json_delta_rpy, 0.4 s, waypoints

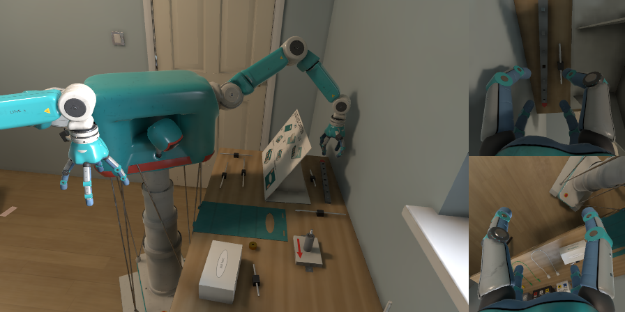R 337 -199 332, -1 0 -100, 20 98 0, 126, tips 0 -73 123, 72 0 123, 0 72 123, -72 0 123. L 145 730 173, 0 -1 -100, 21 -98 1, 68, tips 0 40 123, 41 0 123, 0 -41 123, -40 0 123. Base. Camera 1049 -148 780, -79 37 -49, 39 92 5

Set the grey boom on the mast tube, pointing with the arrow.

{"right": {"position": {"x": 0.2, "y": 0.2, "z": -0.1}}, "left": {"position": {"x": -25.2, "y": 15.5, "z": -122.2}, "rotation": {"roll": 0.1, "pitch": 0.2, "yaw": -0.1}, "thumb": {"thumb_x": 0.0, "thumb_y": -0.4, "thumb_z": -0.1}, "index": {"index_x": -0.6, "index_y": 0.0, "index_z": -0.1}, "middle": {"middle_x": 0.0, "middle_y": -0.3, "middle_z": 0.0}, "ring": {"ring_x": 0.3, "ring_y": 0.0, "ring_z": -0.1}}}
